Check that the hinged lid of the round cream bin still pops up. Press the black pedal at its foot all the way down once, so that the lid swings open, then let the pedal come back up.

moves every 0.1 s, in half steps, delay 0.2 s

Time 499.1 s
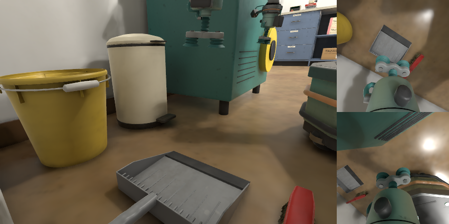C518 R598494444489599501581509558040e645376458 L518496340497599514592509461040e558376334

hold
L500506513503494500500
L499516533506486500500
L499528551508478501500
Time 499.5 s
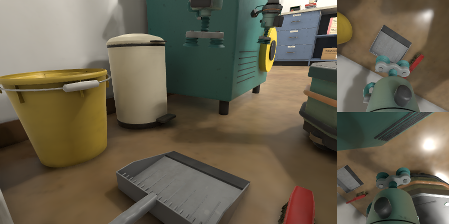C518 R598494444489599501581509558040e645376458 L518496340497599514592509461040e558376334

L496536566513472502500
L495542578515468503500
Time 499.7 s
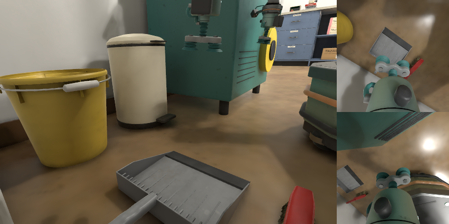C518 R598494444489599501581509558040e645377458 L517498343496599516593509465040e557377334

L494546586517464501500
L495548590518462503500
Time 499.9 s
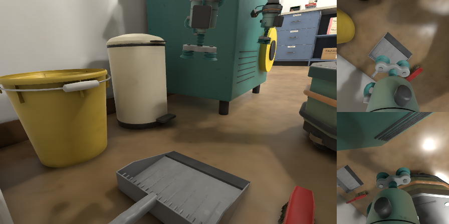C518 R598494444489599501581509558040e645376458 L517503353493598520597512479040e555380335

L494550592518460503500
L492550590520460502500
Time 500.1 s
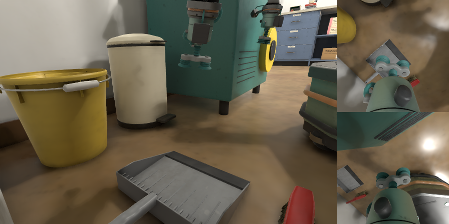C518 R598494444489599501581509558040e645376458 L516507360490597524599513490040e552384337

L491550589518460503500
L492550590518460503500
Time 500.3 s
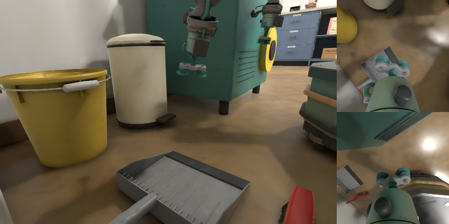C518 R598494444489599501581509558040e645376458 L516514372484594529599513509040e549390340

L492550590518462503500e485560554
L488552588518462503500e489564559
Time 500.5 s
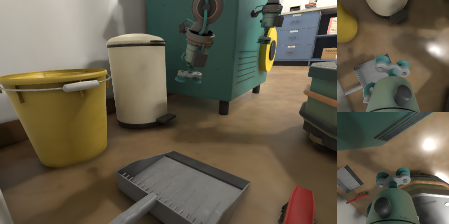C518 R598494444489599501581509558040e645376458 L515520382479592532596513525040e546396344

L487554587518460503500
L487556587518460503500
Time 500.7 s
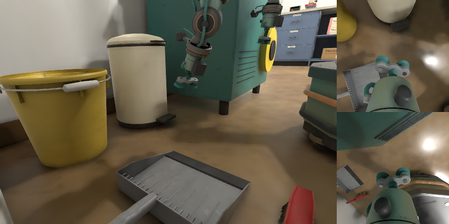C518 R598494444489599501581509558040e645376458 L514524389475591534593512536040e544402350

L486556585518462503500
L484556577517464504500
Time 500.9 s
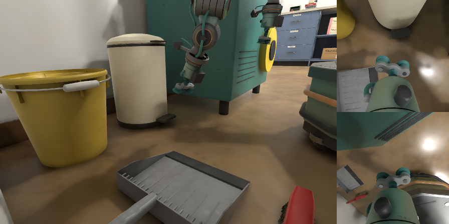C518 R598494444489599501581509558040e645376458 L512531401468588536584509554040e543410356

L481554568515466503500e501582533
L481548552513472502500e496580511
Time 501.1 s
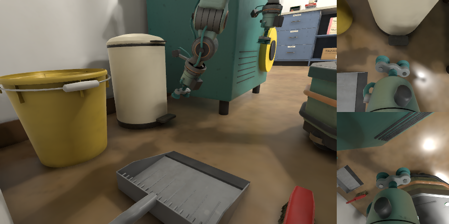C518 R598494444489599501581509558040e645376458 L511538410462585537576505565040e543418362

L480540535510478502500e495568497
L486526520507486502500e499546498
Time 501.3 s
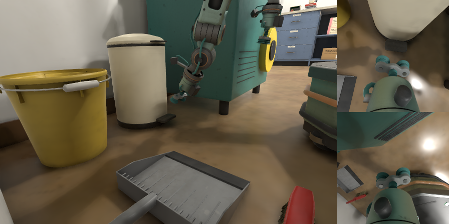C518 R598494444489599501581509558040e645376458 L509544417458583536567502574040e543427366

Le500518500
hold
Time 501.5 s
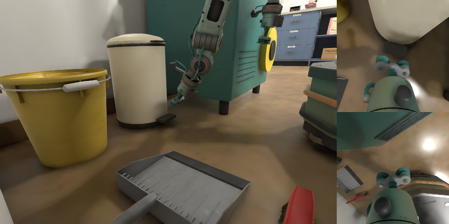C518 R598494444489599501581509558040e645376458 L507547421455582536561500579040e543435365

hold
L497502503
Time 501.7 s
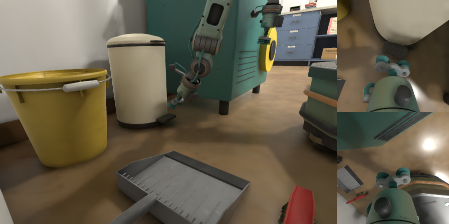C518 R598494444489599501581509558040e645377458 L506548421454581536560499580040e543437365

L489506512e499518496
L480512522e499536496
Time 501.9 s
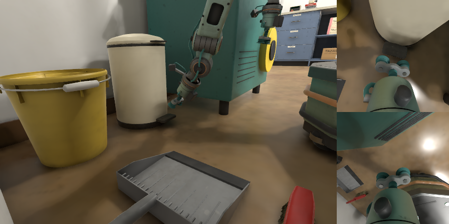C518 R598494444489599501581509558040e645377458 L506548421454581536560499580040e543437365

L470524530498502501500
L466532534
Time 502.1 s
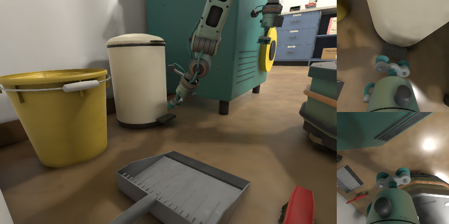C518 R598494444489599501581509558040e645376458 L505549422454581536561499580040e543439365

L472536532
L478540524500502500500
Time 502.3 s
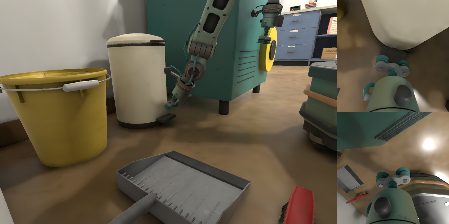C518 R598494444489599501581509558040e645377458 L501552427454581535561500579040e543443366

L488538513
L495534507501502502500
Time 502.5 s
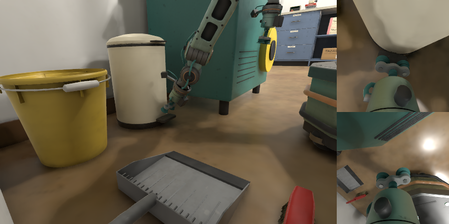C518 R598494444489599501581509558040e645377458 L498556430454581535561500579040e546450369

L498528504
L500526500
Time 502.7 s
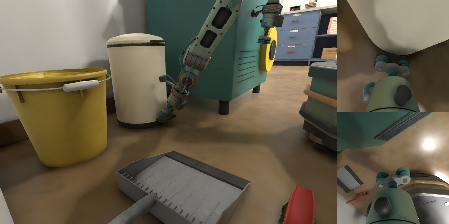C518 R598494444489599501581509558040e645377458 L497561431455582536562500579040e548455371

L500524500
L502528499
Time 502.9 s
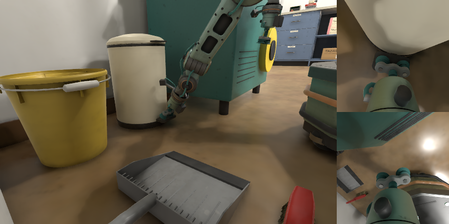C518 R598494444489599501581509558040e645377458 L497563431454581536562500578040e549459371

L503530497
L505538496
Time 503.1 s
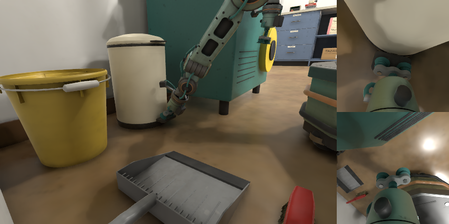C518 R598494444488599501581509558040e645376458 L496565431454581537562500578040e550462372

L507542496
L507542496
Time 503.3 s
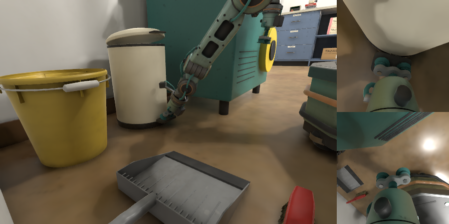C518 R598494443488599501581509558040e645376458 L496566432454581537562500578040e551464372

L509540495
L506538495
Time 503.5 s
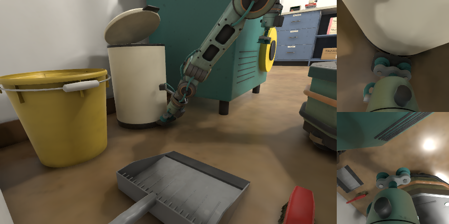C518 R598494443488599501581509558040e645377458 L496569432454581536562500578040e552466373

L506534495
L505528496
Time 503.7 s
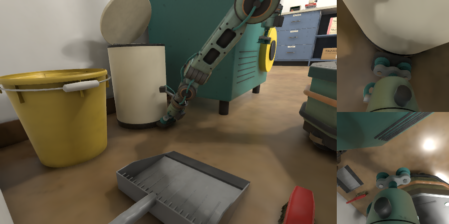C518 R598494443488599501581509558040e645377458 L496571431454581536562500578040e554469373

L505522496
hold
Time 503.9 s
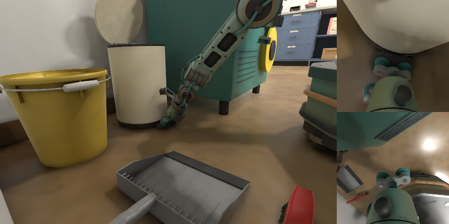C518 R598494443488599501581509558040e645377458 L496572431454581536562500578040e555472373

hold
L507514496
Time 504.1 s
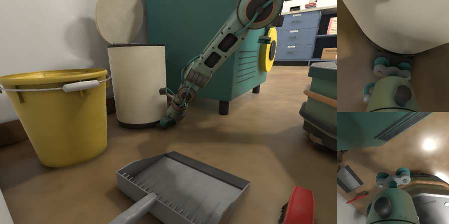C518 R598494443488599501581509558040e645377458 L496572432454581536562500578040e556472373

L507504496
L505492496
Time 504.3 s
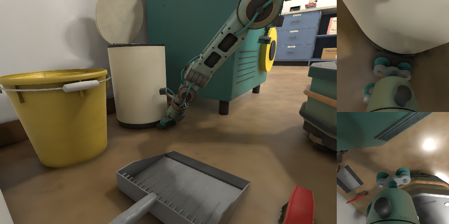C518 R598494443488599501581509558040e645377458 L496572431454581536562500578040e556472373

L502480499
L500472500
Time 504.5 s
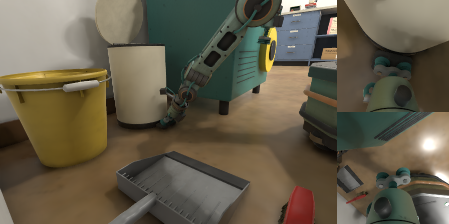C518 R598494444489599501581509558040e645377458 L497572431454581536562500578040e555471373

L500468500
L500464500
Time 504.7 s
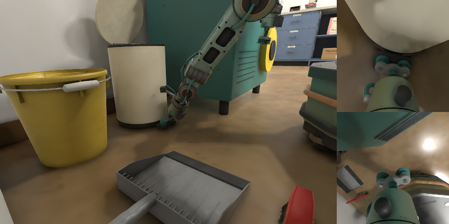C518 R598494444489599501581509558040e645377458 L497569431454581536562500578040e553468372

L500462500
L505458496499500498500e483448499
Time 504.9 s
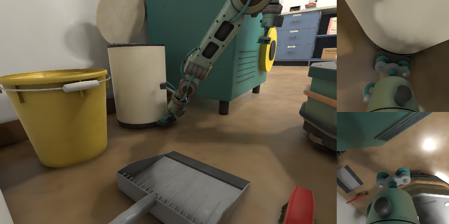C518 R598494444489599501581509558040e645377458 L497566431454581536562500578040e551464371

L512452490497500497500
L524442482496500495500
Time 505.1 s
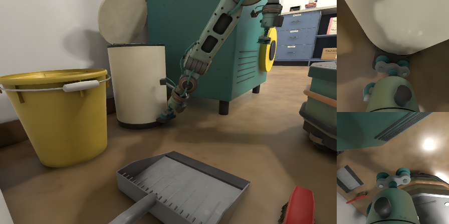C518 R598494444489599501581509558040e645377458 L497561431454581536562500578040e549459371

L533434474496500495500
L543432467495500494500
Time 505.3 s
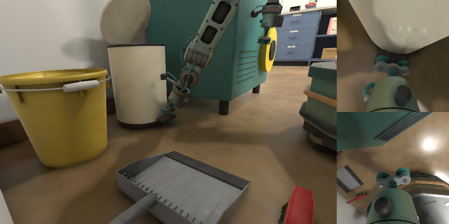C518 R598494444489599501581509558040e645377458 L499556429455582535562500578040e547452370

L549434462495500494500
L549440462495500494500
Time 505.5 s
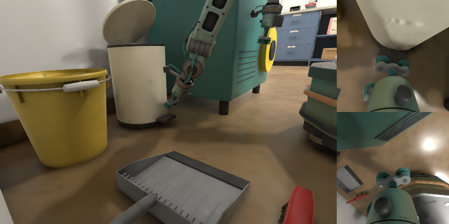C518 R598494444489599501581509558040e645377458 L503548426456583534562500578040e544443367

L547448463495500494500
L540460469496500495500
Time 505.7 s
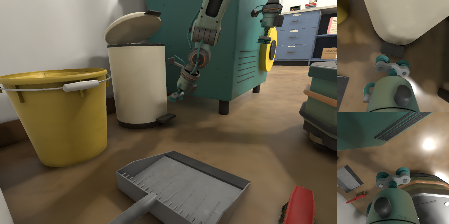C518 R598494444489599501581509558040e645377458 L508541422458584533562501578040e542434363

L530470477498498494500
L517484489
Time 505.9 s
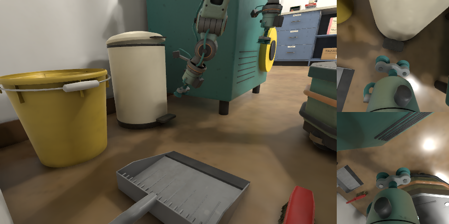C518 R598494444489599501581509558040e645377458 L513536418459586532562501578040e541427359

L505496496499500498500
hold
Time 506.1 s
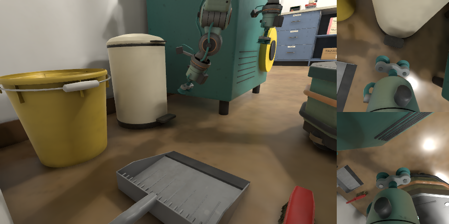C518 R598494444489599501581509558040e645377458 L516533416461587531562500579040e540423357

hold
hold
